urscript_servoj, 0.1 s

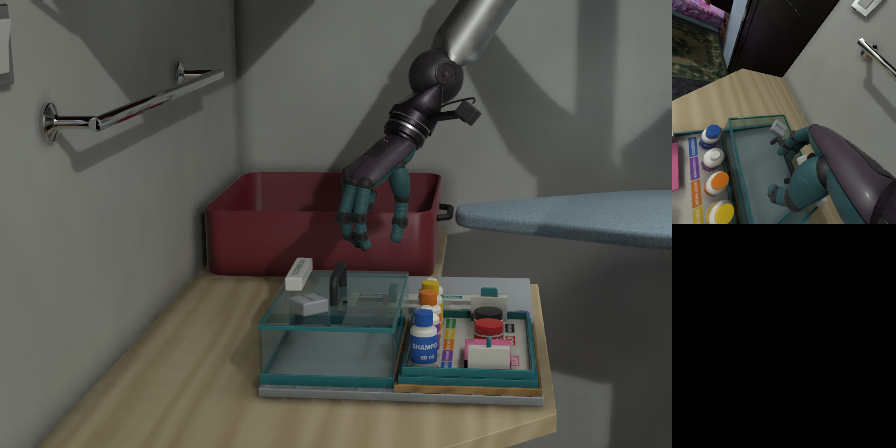R joints 19 64 42 101 -44 5 -21, 525 205 178, -1 0 -100, 49 87 0, 42, tips 15 18 125, 24 75 126, 6 76 125, -10 41 66, -22 40 59. Torso joints 857. Base. Camera -86 1557 541, 44 -87 -23, -90 -44 -2
servoj([0.3271, 1.1162, 0.7253, 1.7618, -0.7711, 0.0917, -0.3595])
rq_move(143)
set_thumb([0.015, 0.018, 0.125])
set_index([0.024, 0.075, 0.126])
set_middle([0.006, 0.076, 0.125])
set_ring([-0.010, 0.041, 0.066])
set_little([-0.022, 0.040, 0.059])
set_torso([0.857])
set_base([0.000, 0.000, 0.0000])

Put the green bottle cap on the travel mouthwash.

servoj([0.2782, 1.0746, 0.5906, 1.7010, -0.6820, 0.0260, -0.2446])
rq_move(142)
set_thumb([0.015, 0.017, 0.125])
set_ring([-0.010, 0.040, 0.066])
set_base([0.000, 0.000, 0.0004])
